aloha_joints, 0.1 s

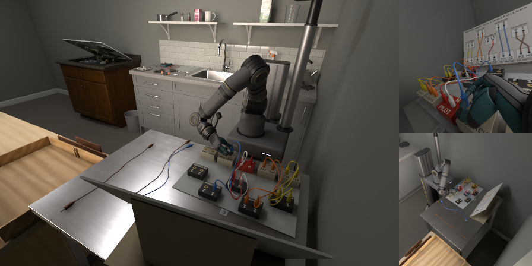R joints -13 37 -53 127 86 99 -83, 372 5 163, -23 85 -47, 97 26 0, 1, tips 15 29 89, 15 47 92, 5 38 53. Torso joints 548. Base. Camera 1025 187 621, -78 -40 -49, -47 88 1
[-0.229, 0.641, -0.924, 2.223, 1.508, 1.728, -1.453, 0.01, 0.015, 0.029, 0.089, 0.015, 0.047, 0.092, 0.005, 0.038, 0.053, 0.548, 0.000, 0.000, 0.000]

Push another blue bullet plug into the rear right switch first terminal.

[-0.211, 0.666, -0.905, 2.219, 1.519, 1.736, -1.470, 0.00, 0.017, 0.042, 0.083, 0.018, 0.034, 0.083, 0.005, 0.038, 0.053, 0.548, 0.000, 0.000, 0.000]
